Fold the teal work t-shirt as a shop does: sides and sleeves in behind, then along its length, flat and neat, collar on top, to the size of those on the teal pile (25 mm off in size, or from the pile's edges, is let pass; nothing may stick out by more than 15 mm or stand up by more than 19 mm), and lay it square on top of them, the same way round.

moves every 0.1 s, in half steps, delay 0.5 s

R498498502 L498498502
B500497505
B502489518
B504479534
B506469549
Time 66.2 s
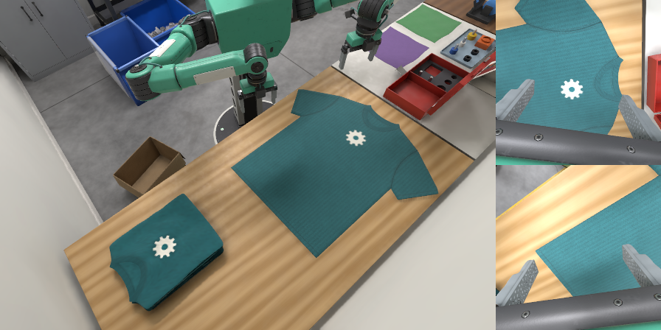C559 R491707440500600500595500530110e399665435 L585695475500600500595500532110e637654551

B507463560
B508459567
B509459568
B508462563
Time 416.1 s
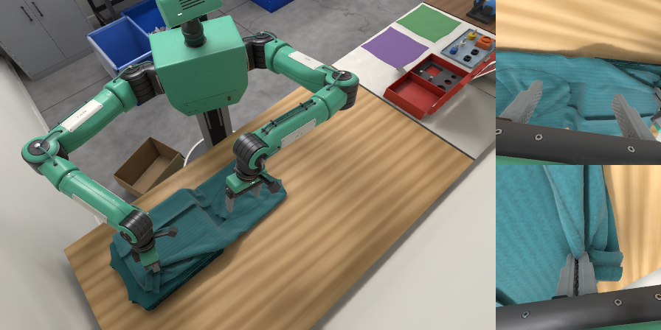C559 R402747302500594465549470418003e327678375 L478706341484596478424474441090e554666416

R500504504
R500500504498500500500
hold
hold
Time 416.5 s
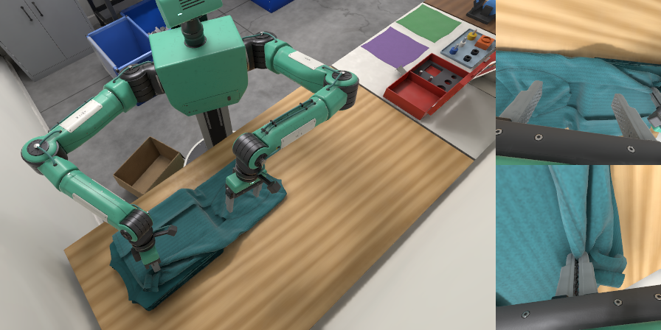C559 R401749303502593463550467420003e325680376 L478706341484596478424474441090e554666416

R502496504500500500510
R500494504500500500515
R500490504
R498490506
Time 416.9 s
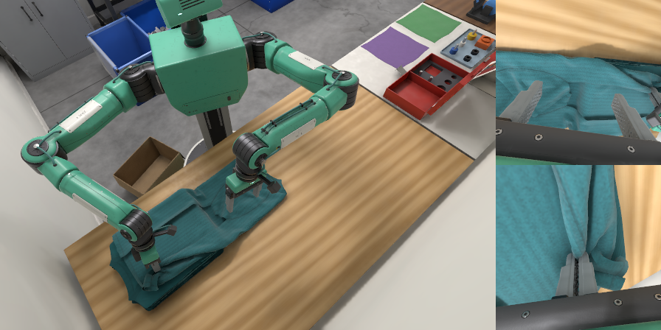C559 R401750303503593462550466420003e324680377 L478706341484596478424474441090e554666416

R498490508
R496490508500500500504
R496484508
R493480510500500500504
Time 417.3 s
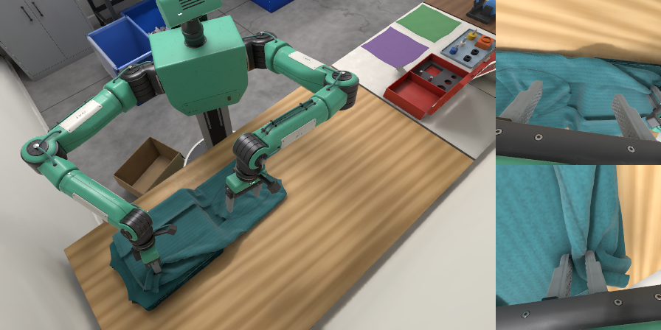C559 R401750303503592462550466420018e324680377 L478706341484596478424474441090e554666416

R495472510
R498470508
R500478506
hold
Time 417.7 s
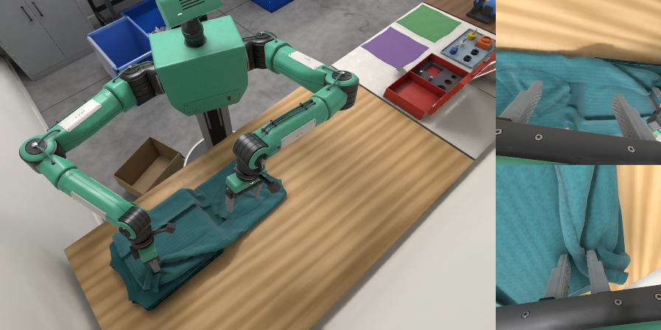C559 R400748304503593462550466420022e323680378 L478706341484596478424474441090e554666416

hold
hold
hold
R502492496502504502512
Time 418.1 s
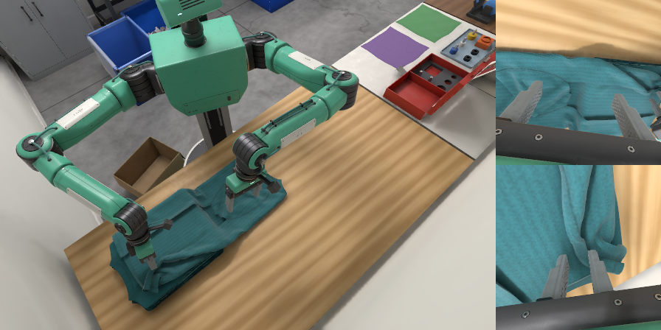C559 R399743306503592462550466421026e321678379 L478706341484596478424474441090e554666416

R505484488504508502500e525486485
R507474480508512504500
R508468474512514507500
R510466471514516507500
R508466468516520509500
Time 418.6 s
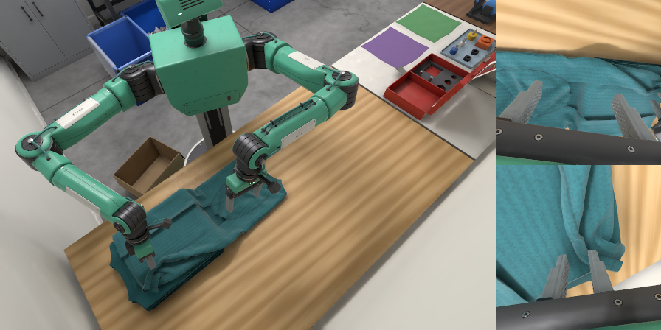C559 R398742306503593462550466420026e321678379 L478706341484596478424474441090e554666416

R508470470516522509500
R508476474516522507500
R505484476512524503500
R503488478508526500500
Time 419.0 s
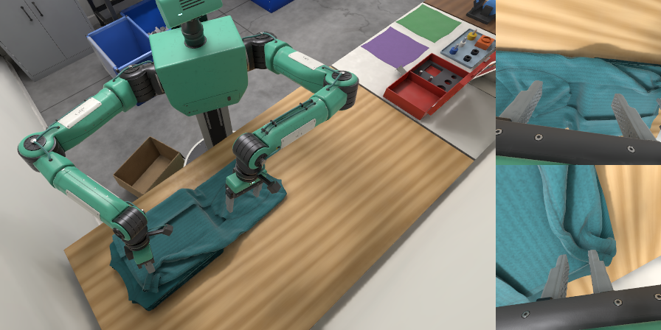C559 R399738301497595468544472415027e327674376 L478706341484596478424474441090e554666416

R503490480508526500500
R503490480508526498500
R503490482508528498500
R503492484508528500500
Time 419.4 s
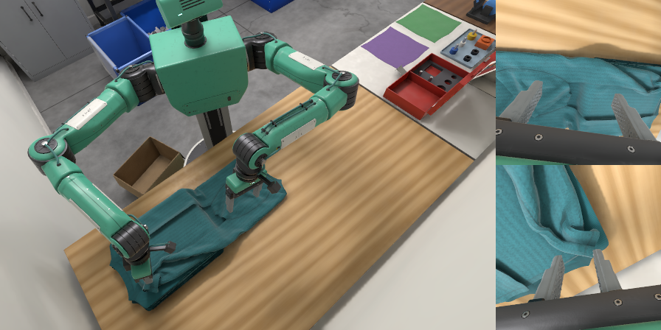C559 R401732295488597481532486406038e340671370 L478706341484596478424474441090e554666416

R503494488506524500500
R500496492504520498500
R498496496504514498500
R500496498504510500500
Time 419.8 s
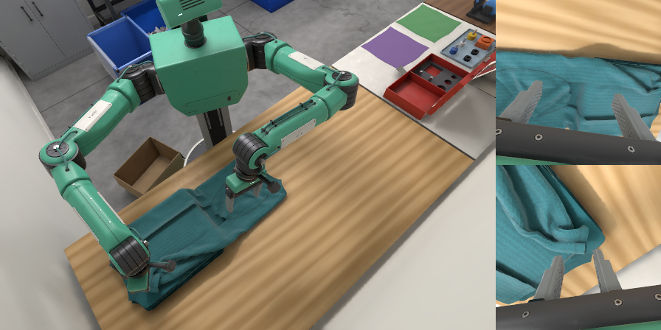C559 R402731290486599491513493401038e349672366 L478706341484596478424474441090e554666416

hold
hold
hold
hold
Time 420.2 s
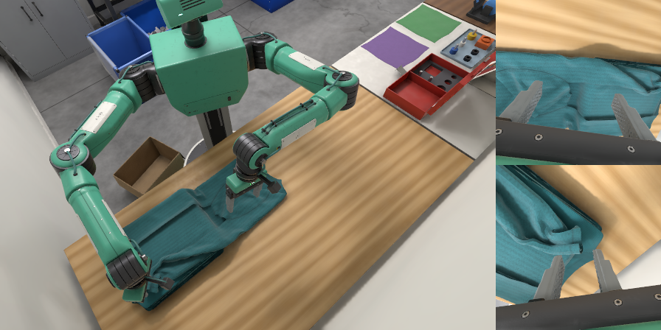C559 R402730286486599499494498400038e356673364 L478706341483596478424474441090e554666416

hold
R500498504500496500494
R500498504500492500500
R498500504498486500500
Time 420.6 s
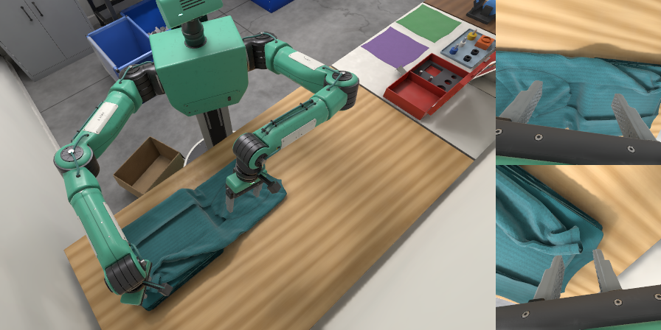C559 R402730286486599502490500401038e358673364 L478706341483596478424474441090e554666416

R498500504498480500500
R498500506500476502500
R500502506500474502500
R500502506500472500500
R498502506500472500500
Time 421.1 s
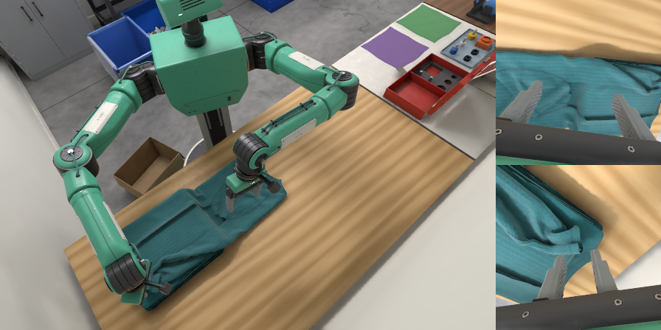C559 R402730286486599501493500400032e358673364 L478706341483596478424474441090e554666416

R498502506500472500500
R498502506500472500500
R500502506500472502500
R500502506500472502500
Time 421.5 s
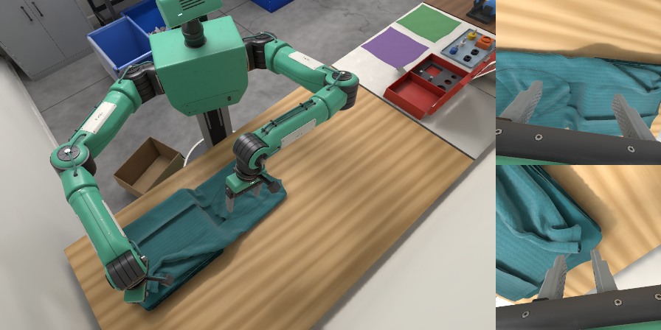C559 R401731286485599498510499400032e355673364 L478706341483596478424474441090e554666416

R498502506500472500500e494500502
R498502506498472500500
R500502506498472500500
R500502506500472500500
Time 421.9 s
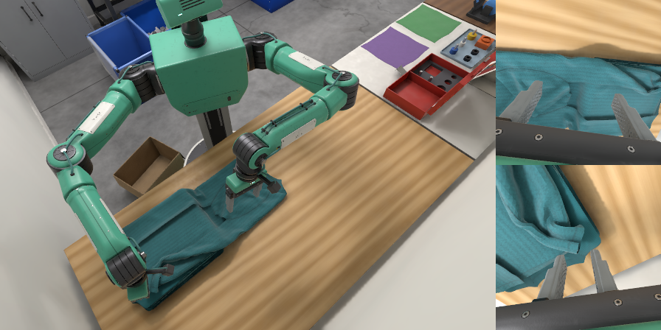C559 R401732287486599495530499405032e352673365 L478706341483596478424474441090e554666416

R498502506500474502500
R498502506500474502500
R500500506500472500500
R500500506500472500500
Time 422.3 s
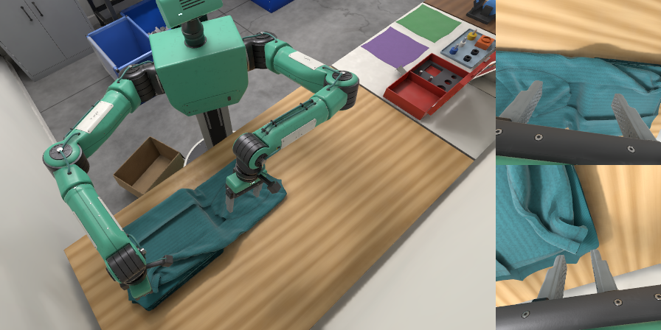C559 R400733288487599491550499413032e349673366 L478706341483596478424474441090e554666416

R500502508500472500500
R500502506500472500500
R500502506500472502500
R500502506500472502500
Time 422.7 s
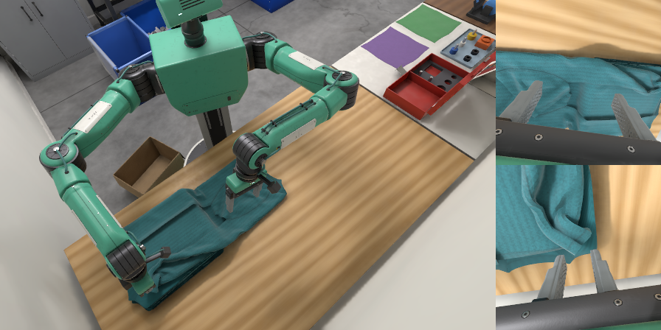C559 R400734288488599489566499425032e347674367 L478706341483596478424474441090e554666416

R500502506498472500500
R498502506498472500500
R500502508500476500500
R500502506500480500500
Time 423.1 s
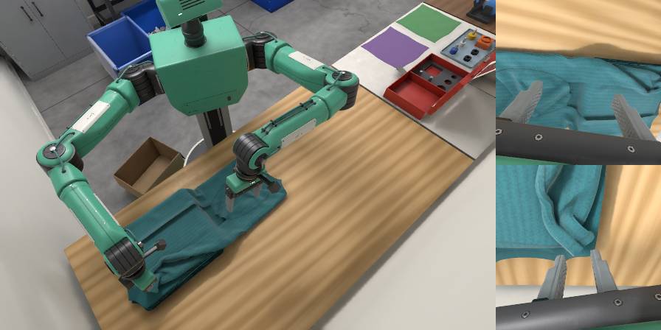C559 R399734289491599486581499441032e344674368 L478706341483596478424474441090e554666416

R502500504500484500500
R502498504500488502500
hold
R500498504500498500500
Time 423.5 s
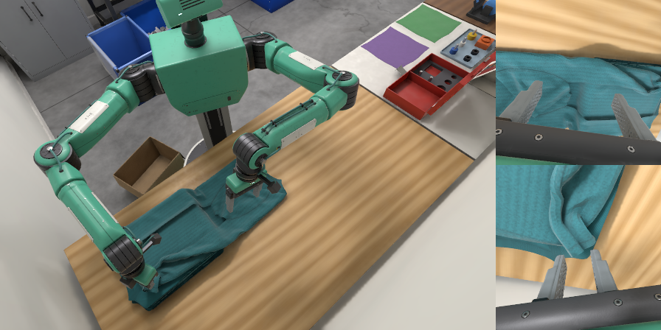C559 R399735290494598484592499460032e341675369 L478706341483596478424474441090e554666416

hold
hold
R502496502
hold
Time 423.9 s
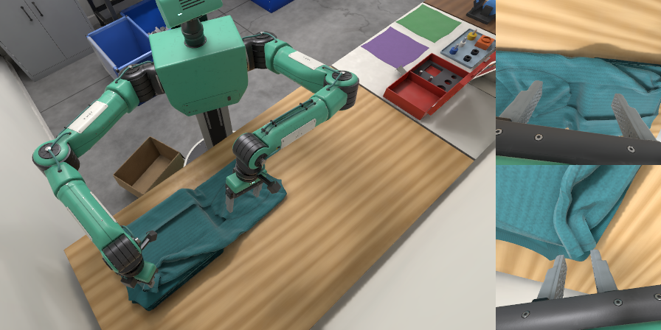C559 R399736290495598483596500472032e339676369 L478706341484596478424474441090e554666416

hold
R502500502
R500506502
R500512502
R500514502
R500518502e508504496
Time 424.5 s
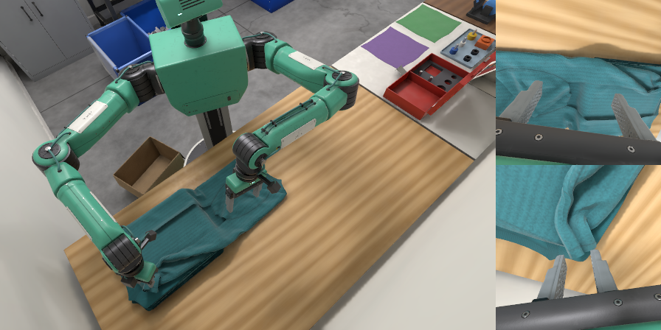C559 R399736290496599483596500472032e339676369 L478706341484596478424474441090e554666416

R500520502
R500520500
R500522500
R500520502
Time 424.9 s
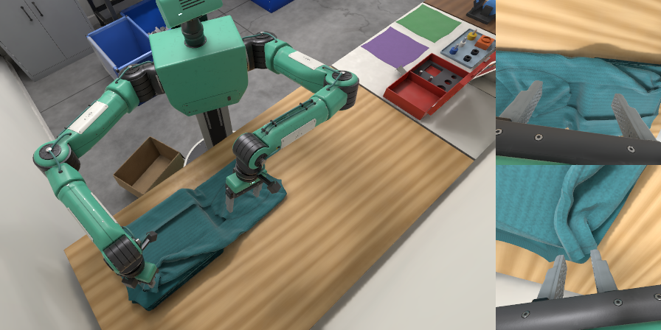C559 R399738290496599483596500472032e339677369 L478706341484596478424474441090e554666416

R500516502
R500512502
R502508502
hold
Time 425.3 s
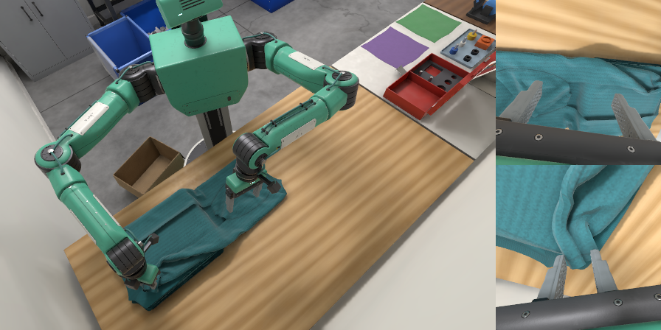C559 R399743290496599483596500472032e340678369 L478706341484596478424474441090e554666416

hold
hold
R500498502500500500494
hold
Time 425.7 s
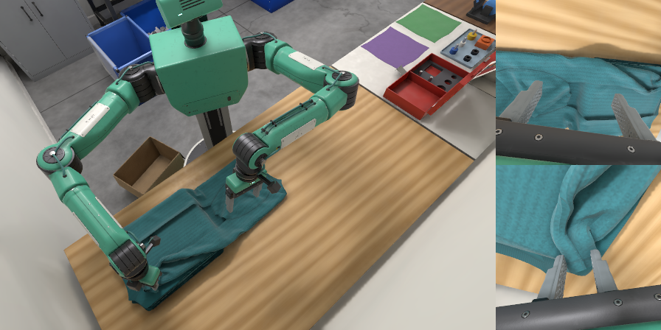C559 R398747289496599483596500472032e340680369 L478706341484596478424474441090e554666416

hold
hold
R502496504500500500497
hold
hold
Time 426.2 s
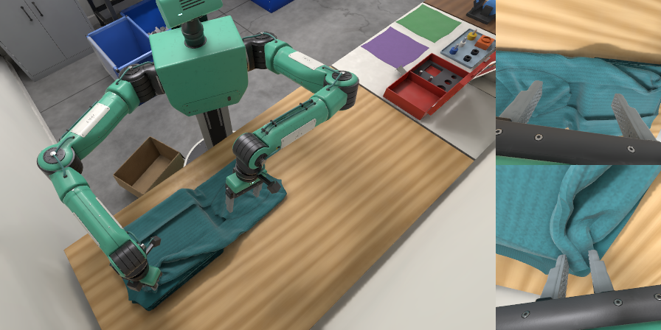C559 R398747289496599483596500472026e340680368 L478706341484596478424474441090e554666416

hold
R500498502500500500496
hold
hold
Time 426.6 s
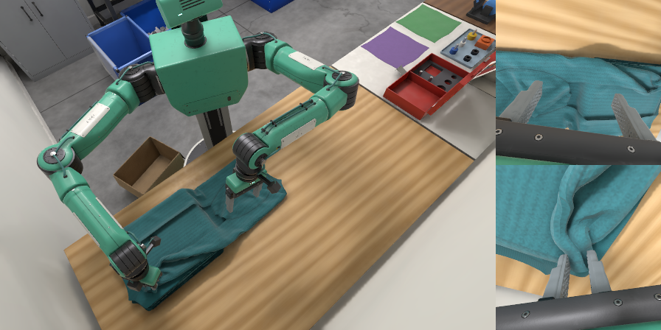C559 R399747289496599484596500472023e340680368 L478706341484596478424474441090e554666416

hold
R502496502498500500496
hold
hold
hold
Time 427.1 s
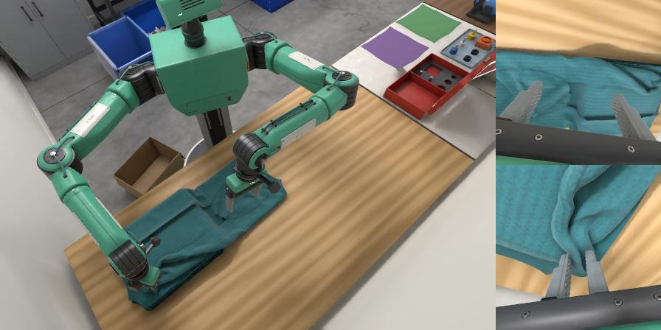C559 R398747289496599484596500472019e340680368 L478706341484596478424474441090e554666416

R500498502500500500496
hold
hold
R502498504
R502498504500500500496
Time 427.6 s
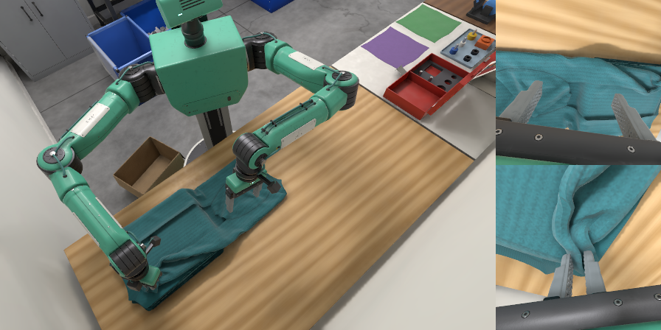C559 R398747289496598483596499472015e340680369 L478706341484596478424474441090e554666416

hold
R502496502500500500497
hold
hold
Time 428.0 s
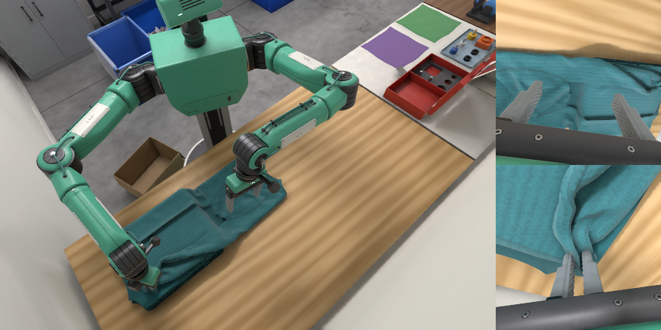C559 R398747289496598483596499472011e340680369 L478706341484596478424474441090e554666416

hold
hold
hold
hold
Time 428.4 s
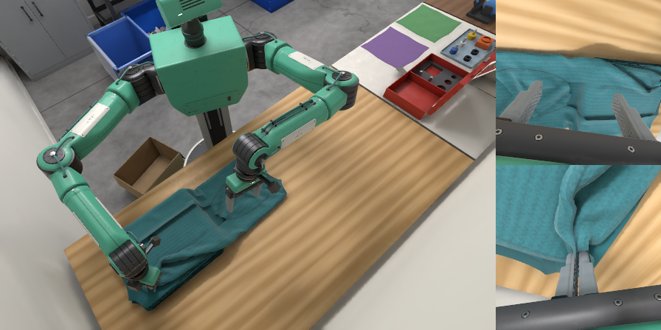C559 R399747289496599483596499472003e340680369 L478706341484596478424474441090e554666416

hold
R498492502500502502500
R496486500498506502500
R496478496498508502500
R496474494498510502500
R498470492498514502500
R499470488496516502500
R501474488496516502500
R503478488498516504500
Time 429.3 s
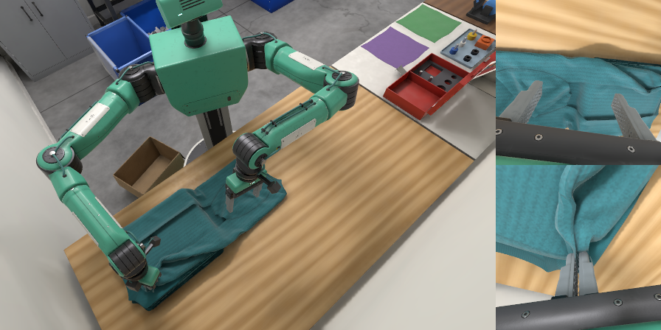C559 R398746289495598483595500470003e340679369 L478706341484596478424474441090e554666416

R507482486500518506500
R509486484500520508500
R513488483500522508500
R515488481500522508500
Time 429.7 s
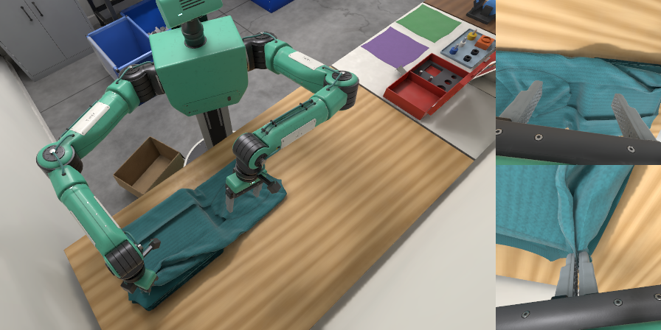C559 R397740286492598482592500460003e341677368 L478706341484596478424474441090e554666416

R515492479500520508500
R515494481500516506500
R513494487500512504500
R508494492500508504500
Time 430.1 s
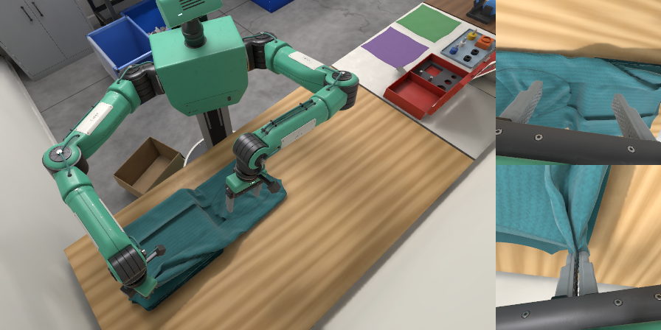C559 R399737283485597483585504448003e348676366 L478706341484596478424474441090e554666416

R504496496500504502500
R502498500500502500500
hold
hold
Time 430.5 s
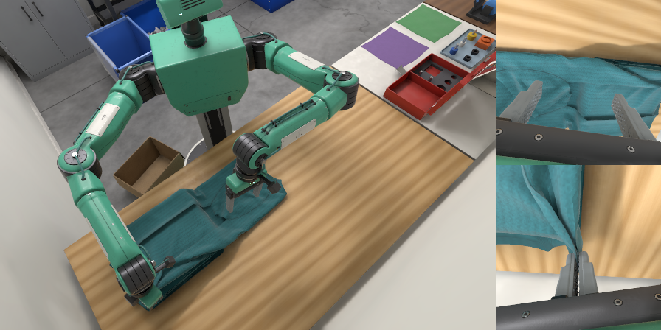C559 R402736278479597486577508437003e359676363 L478706341484596478424474441090e554666416

hold
hold
R502500500500502500500
R504504498500504500500
R506510494500508500500
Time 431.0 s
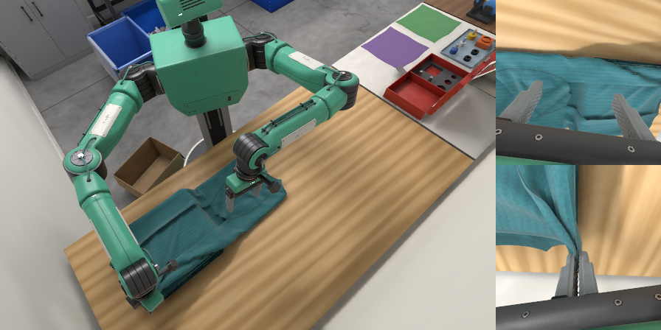C559 R403736277477597487575509435003e364676362 L478706341483596478424474441090e554666416

R506514492498510500500
R508518492498512500500
R506522492498512500500
R506524492498512500500
R504524494496512498500
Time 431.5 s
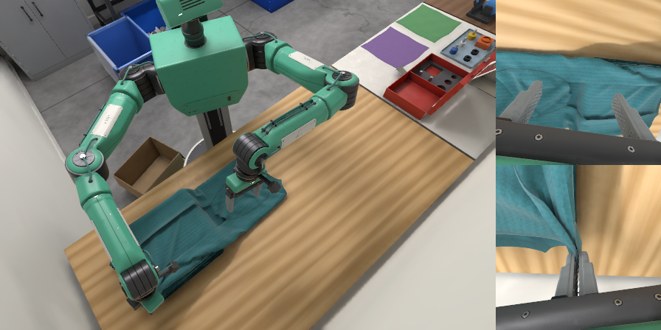C559 R403737276477597488574509433003e365677362 L478706341484596478424474441090e554666416

R504528496494508494500
R504530498490506491500
R500516502489504489500
R496502506489502487500
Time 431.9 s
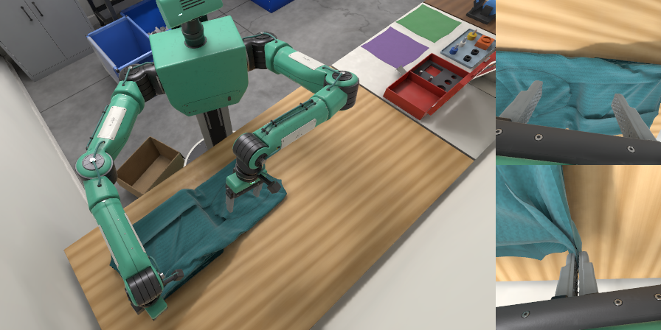C559 R405742274476597489568509427003e370680361 L478706341484596478424474441090e554666416

R489490515489502485500
R485486523489502483500
R481488525489500483500
R481494523489498485500
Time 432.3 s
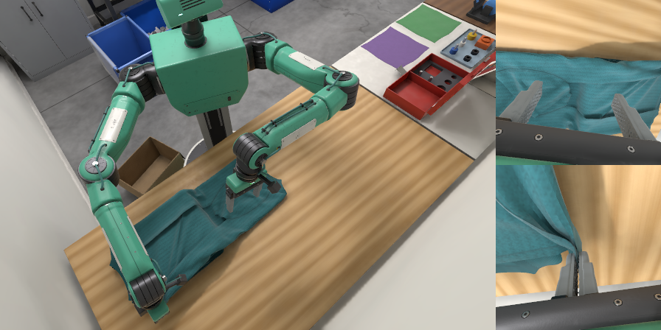C559 R405748272480597486564502423003e370683361 L478706341483596478424474441090e554666416

R485496523489498485500e441498519
R487498523489500483500e445500519
R485498521487500483500
R485498521487498483500
